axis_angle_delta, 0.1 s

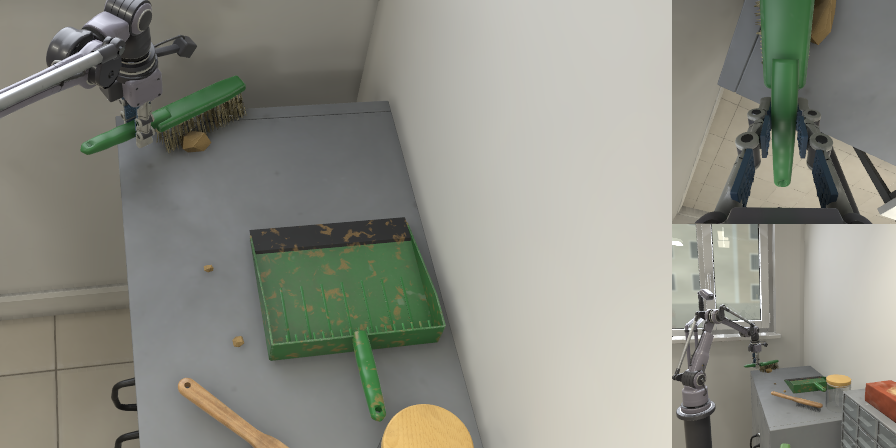R 329 402 59, 1 -1 -100, 46 -89 1, 21. Camera 314 -529 1200, 20 53 -82, 98 -18 13

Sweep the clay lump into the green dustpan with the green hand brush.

position: 1.9 -3.6 -0.1; rotation: 0.00 0.00 1.00 5.5; gripper: 0.0
